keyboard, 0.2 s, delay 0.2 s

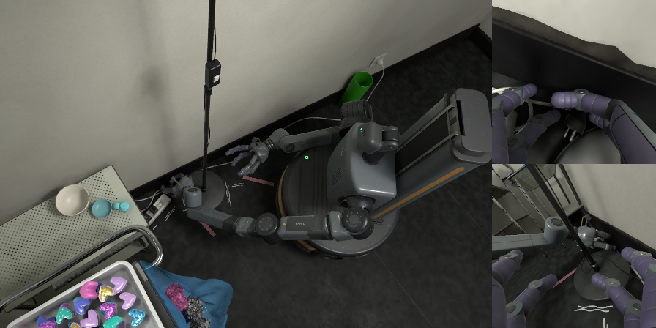R 137 1769 684, -84 24 -49, -34 48 81, 150, tips 22 -87 176, 22 82 176, -22 37 176, -22 -37 176. L -170 1954 658, -40 74 54, 67 -16 72, 29, tips 22 -18 145, 22 -66 176, -22 -31 176, -22 33 176. Camera 1992, 10 93 36, 99 -11 0

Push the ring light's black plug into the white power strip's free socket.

R> x1 L> d2 f1 k1 q2 l1
